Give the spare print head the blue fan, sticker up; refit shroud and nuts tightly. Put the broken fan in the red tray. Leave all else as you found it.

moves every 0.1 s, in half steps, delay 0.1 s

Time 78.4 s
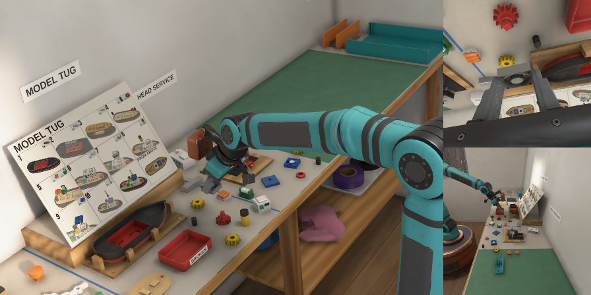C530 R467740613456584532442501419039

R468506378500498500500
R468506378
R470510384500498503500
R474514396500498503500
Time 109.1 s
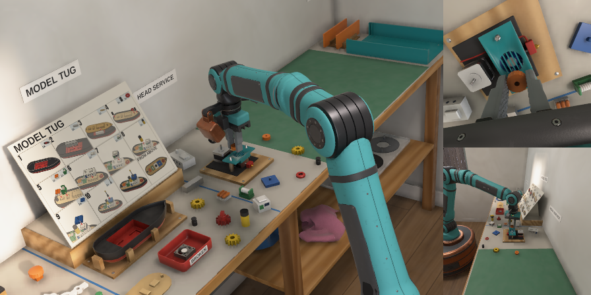C530 R483748675500600500569500427025

R485510481500470500500
hold
hold
hold
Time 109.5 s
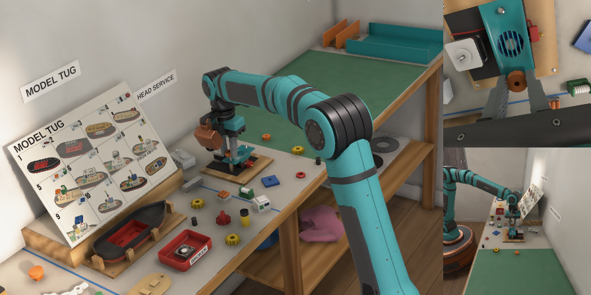C530 R480750672500600500580500440025

hold
hold
hold
R504498499
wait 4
R499498498
R499502498
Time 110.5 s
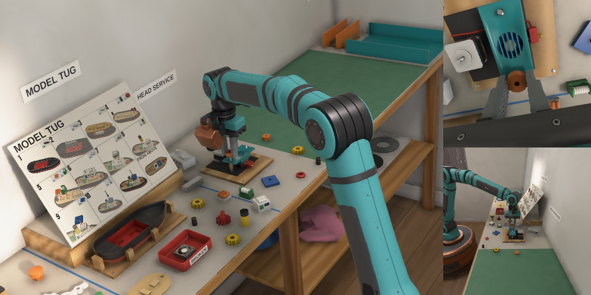C530 R481750672500600500580500440025

R500504497
R500508497
R500508497
R500508497
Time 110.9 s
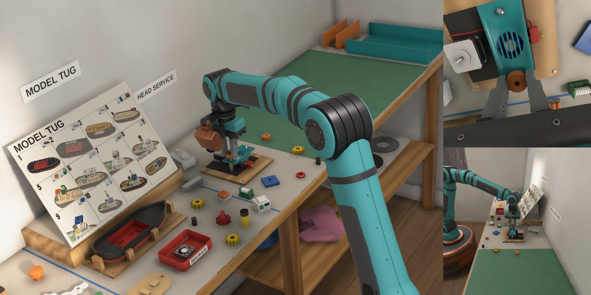C530 R480752672500600500580500440025

R502508499
R502506499
R502504499
hold
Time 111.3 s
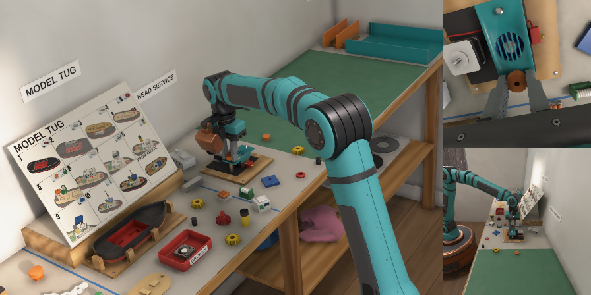C530 R480754672500600500580500440025

hold
R502500499500544500500
R502500499500588500500
R502500499500620500500
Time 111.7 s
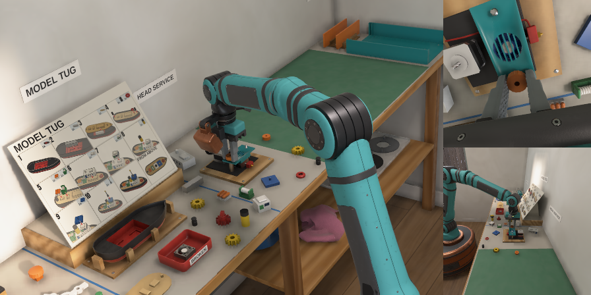C530 R480754672500600500570500429025

R501500498500624500500
R501500498500626500500
R501500498500626500500
R500500498500626500500
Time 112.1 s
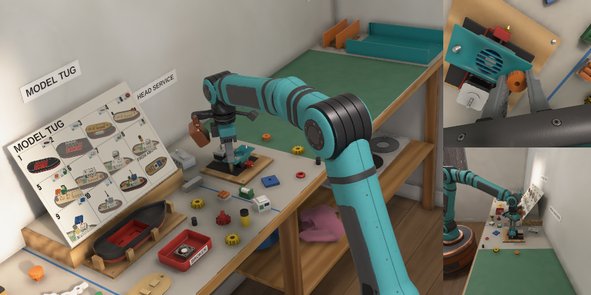C530 R480754672500600500500500400025

R502498498500626500500
R501498498500626500500
R501498497500626500500
R502498499500626500500
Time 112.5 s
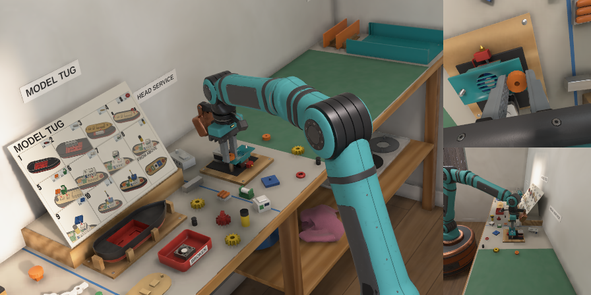C530 R480754672500600500428500430025

R501498498500626500500
R501498498500626500500
R501498498500626500500
R500498498500624500500
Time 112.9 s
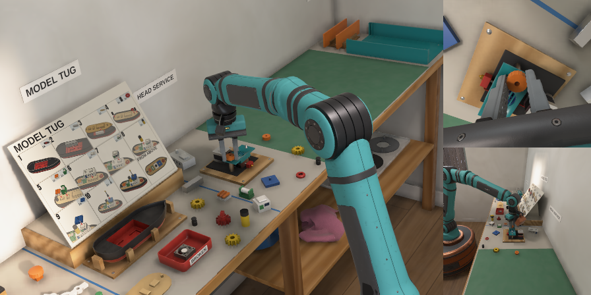C530 R480754672500600500400500503024

R500498498500624500500
R501498497500624500500
R501498497500626500500
R500498497500626500500
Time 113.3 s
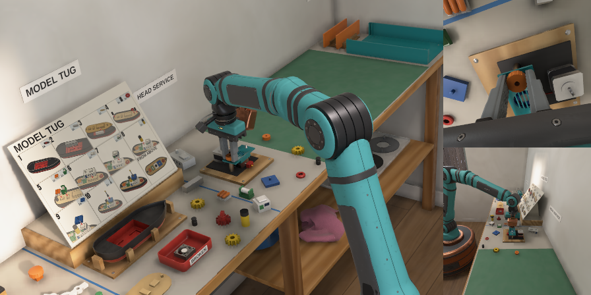C530 R481754672500600500432500573024

R500498497498626499500
R501498498498626499500
R501498498500624500500
R500498498500624500500
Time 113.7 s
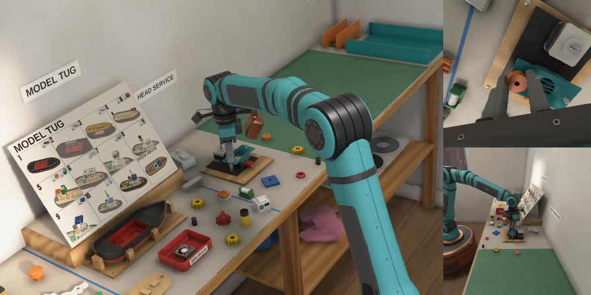C530 R481754672500600500505500600024

R500498498500618500500
R499498498500582500500
hold
R499498498498510501500
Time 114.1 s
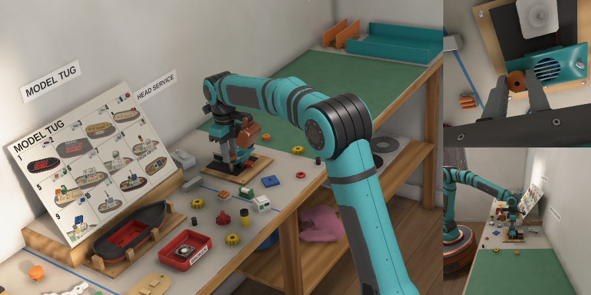C530 R481754672500600500563499577024

hold
hold
R502498499500500500500
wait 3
R499498498500484500510
R499498498498464501500
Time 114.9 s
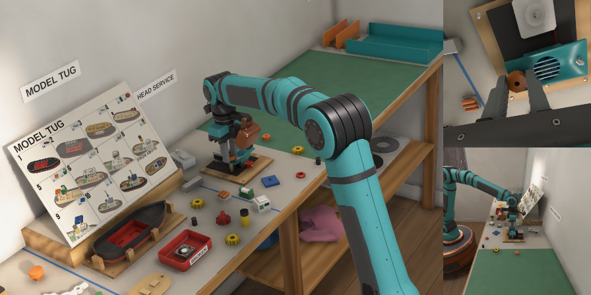C530 R481754672500600500565499576024

R499498498498426501500
R502498499500396500500
R501496497500376500500
R501496497500370500500
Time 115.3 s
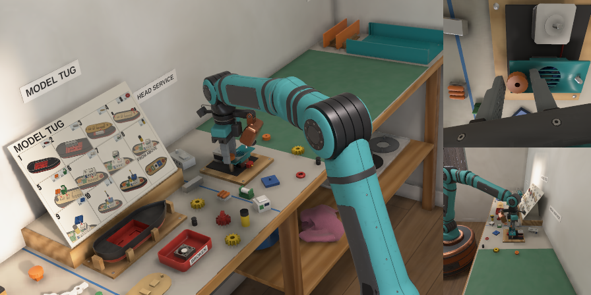C530 R480754672500600500531500595034

R502496498500368500500
R502498498500368500500
R501498498500368500500
R501498498500368500500
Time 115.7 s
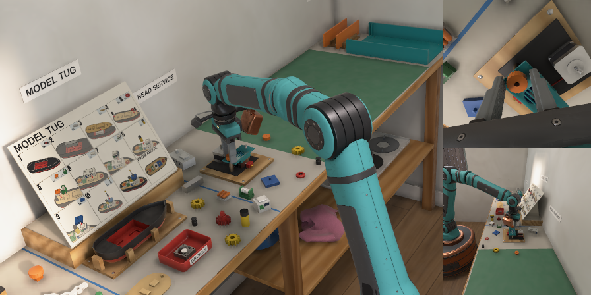C530 R480754672500600500442501581034

R501498499500370503500
R502498499501370502500
R502496499501370502500
R500496498500368500500
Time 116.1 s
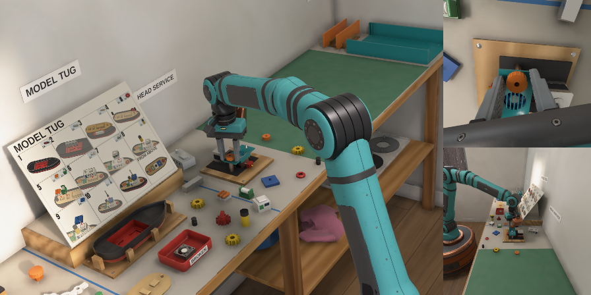C530 R480754672500600500402500522034

R500496498500368500500
R500498498500368500500
R503498499500370500500
R501498498500370500500
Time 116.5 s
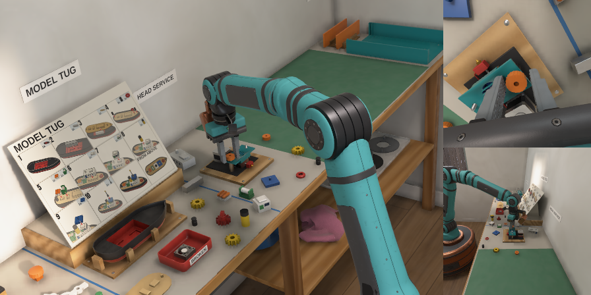C530 R480754672500600500418500442034

R501498499499368501500
R501496497498368501500
R502496499500368500500
R502498498500370500500
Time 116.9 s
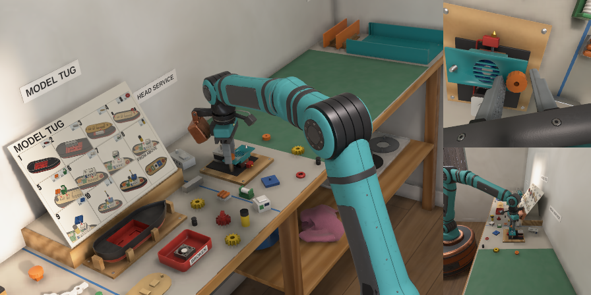C530 R480754672500600500488500401034

R500498498500370500500
R500498500500368500500
R500496500500368500500
R501496498500368500500
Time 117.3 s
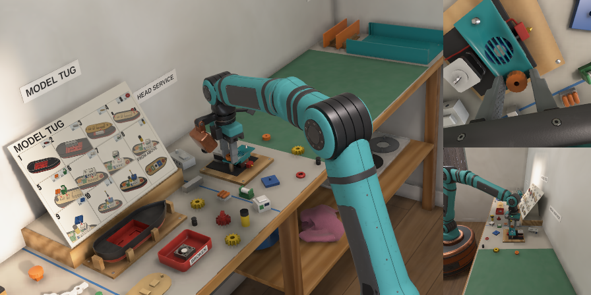C530 R480754672500600500565500424034

R502498499498370501500
R502498499498376501500
R500498500500416500500
R500498498500458500500
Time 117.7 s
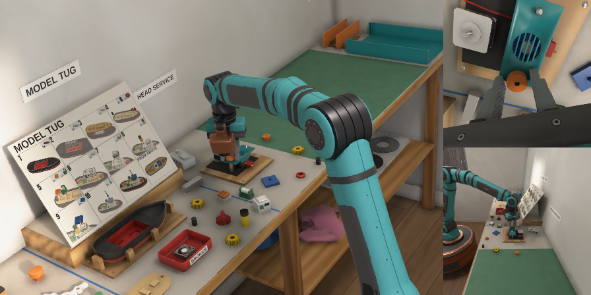C530 R480754672500600500600500496034

hold
hold
hold
R502496498500516498485
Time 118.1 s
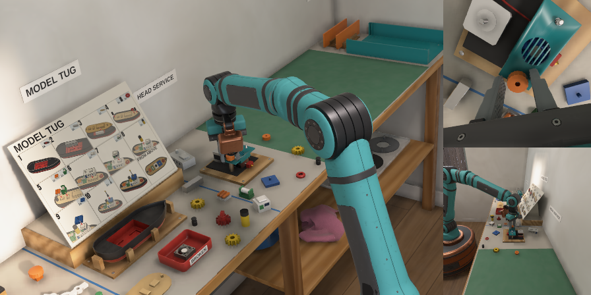C530 R480754672500600500599500515034

R502496498500536498500
R500496498500574500500
R500496498500604500500
R500496498500624500500
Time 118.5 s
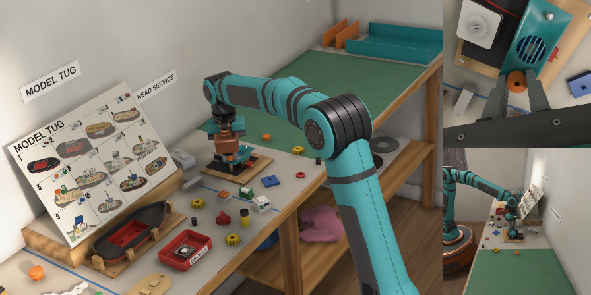C530 R480754672500600500600500494025

R500496498500630500500
R501496497500632500500
R502496499500632500500
R501496498501632498500
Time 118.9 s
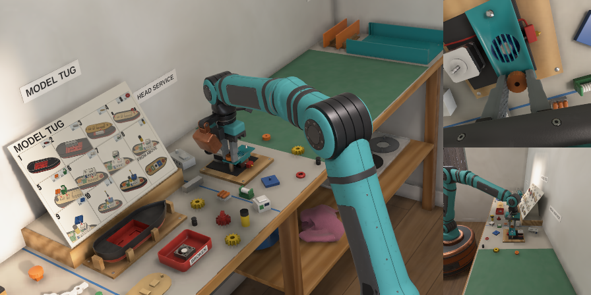C530 R480754672500600500565500424025

R501496498501630498500
R501496498500630500500
R500496498500632500500
R500496498500632500500
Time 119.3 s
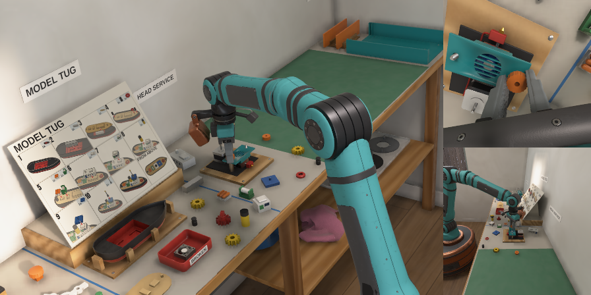C530 R480754672500600500487500401025

R499496498500632500500
R501496497500630500500
R500496497500632500500
R501496498500632500500
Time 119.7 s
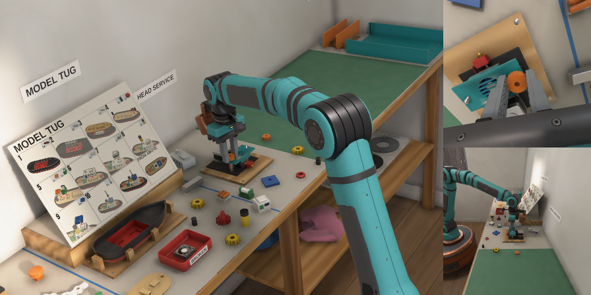C530 R480754672500600500418500443025

R501496498500632500500
R500496498500630500500
R500496498500630500500
R500496498500632498500
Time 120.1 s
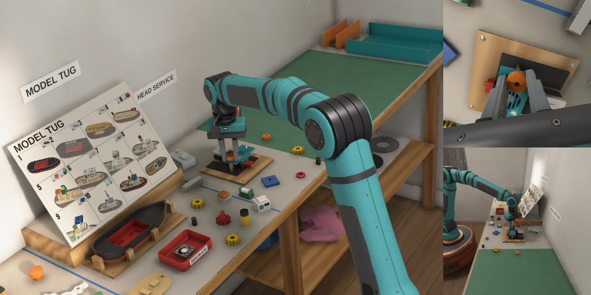C530 R480754672500600500403500523025

R501496497499632498500
R500496497500632500500
R501496498500632500500
R501496498500632500500
